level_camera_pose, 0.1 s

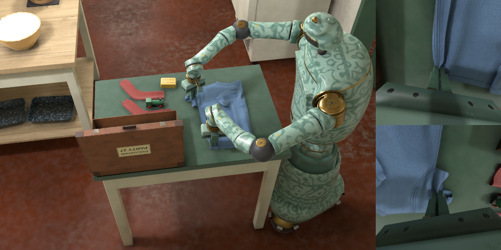R -5 1516 1450, -4 100 1, -84 -3 -55, 4. L 85 1525 1157, -2 100 0, 100 2 9, 2. Base. Camera 1542, -1 77 64, 100 2 0
R499879612496600501416497445004 L521881539498600500600502509002 B500500500

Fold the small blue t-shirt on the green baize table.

R501877613493600501415495448006 L522880539494600499599506509000
